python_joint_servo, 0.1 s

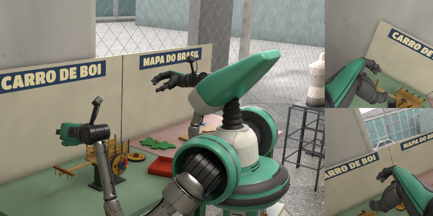R joints 57 3 16 137 8 -110 50, 490 -273 425, 73 49 -49, 65 -72 25, 59, tips 15 9 124, 24 83 126, 6 84 125, -10 40 66, -22 39 59. L joints 39 24 3 126 43 -82 71, 547 168 325, 40 -80 -46, -91 -42 -6, 58, tips 15 -10 124, 24 -81 126, 6 -84 125, -10 -40 66, -21 -39 60. Torso joints 230. Camera -372 1251 817, 46 -85 -27, -87 -49 4
right.servo_j([0.998, 0.051, 0.276, 2.386, 0.134, -1.926, 0.874])
right.gripper.move(0.059)
right.move_thumb(0.015, 0.009, 0.124)
right.move_index(0.024, 0.083, 0.126)
right.move_middle(0.006, 0.084, 0.125)
right.move_ring(-0.010, 0.040, 0.066)
right.move_little(-0.022, 0.039, 0.059)
left.servo_j([0.676, 0.412, 0.054, 2.201, 0.745, -1.432, 1.233])
left.gripper.move(0.058)
left.move_thumb(0.015, -0.010, 0.124)
left.move_index(0.024, -0.081, 0.126)
left.move_middle(0.006, -0.084, 0.125)
left.move_ring(-0.010, -0.040, 0.066)
left.move_little(-0.021, -0.039, 0.060)
torso.move(0.230)

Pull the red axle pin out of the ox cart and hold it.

right.servo_j([0.961, 0.122, 0.153, 2.419, 0.034, -1.974, 1.046])
right.gripper.move(0.053)
right.move_thumb(0.015, 0.013, 0.124)
right.move_index(0.024, 0.080, 0.126)
right.move_middle(0.006, 0.080, 0.125)
left.servo_j([0.666, 0.425, 0.017, 2.190, 0.810, -1.367, 1.086])
left.gripper.move(0.037)
left.move_thumb(0.015, -0.021, 0.124)
left.move_index(0.024, -0.069, 0.126)
left.move_middle(0.006, -0.072, 0.125)
